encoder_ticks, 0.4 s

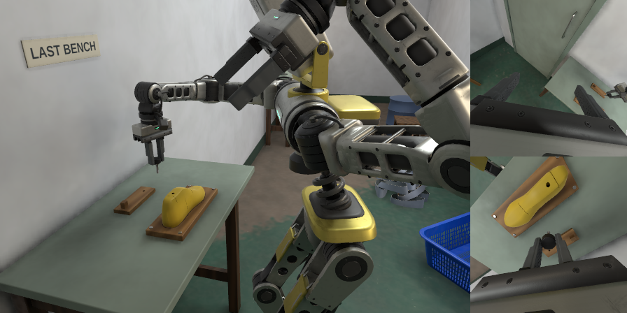R joints 89 28 -80 89 -92 99 -79, 480 -106 188, 1 -1 -100, 65 76 0, 26. L joints 69 120 1 122 -59 96 39, 226 384 502, 74 10 -66, 21 -97 9, 110. Torso joints 400. Base. Camera 212 865 592, 2 -92 -38, -100 -1 -2
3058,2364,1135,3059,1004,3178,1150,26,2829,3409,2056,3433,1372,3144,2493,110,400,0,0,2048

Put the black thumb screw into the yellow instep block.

3053,2283,1134,3139,1018,3178,1178,0,2828,3409,2057,3433,1373,3144,2494,110,400,0,0,2048
